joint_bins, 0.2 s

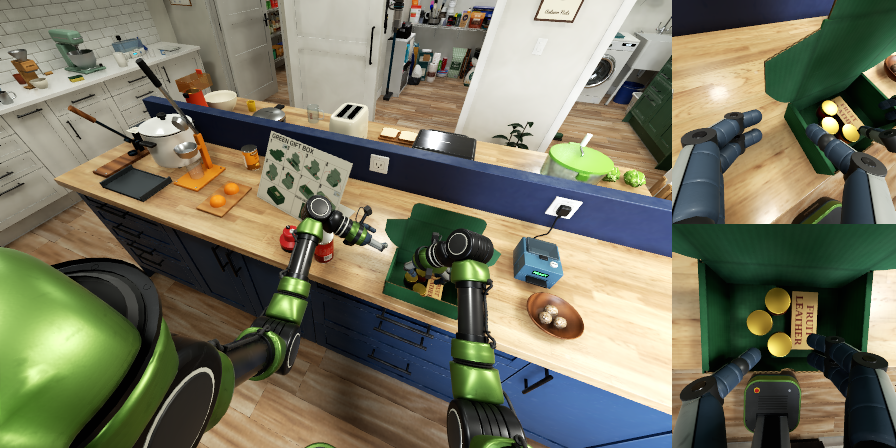R joints -17 27 89 32 -94 101, 646 -9 1029, 29 -5 -95, 14 -99 10, 50, tips 0 -35 146, 12 33 147, -12 33 146. L joints 11 23 89 65 -101 51, 689 163 1069, 62 -43 -66, -51 -86 7, 48, tips 0 33 146, 12 -32 147, -12 -31 146. Torso joints 709. Base. Head 25 45. Camera 109 35 1717, 64 30 -71, 42 -91 0

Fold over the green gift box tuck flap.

120 121 148 105 121 91 102 128 128 128 128 128 128 128 128 128 135 129 111 150 125 80 97 128 128 128 128 128 128 128 128 128 128 128 128 128 128 128
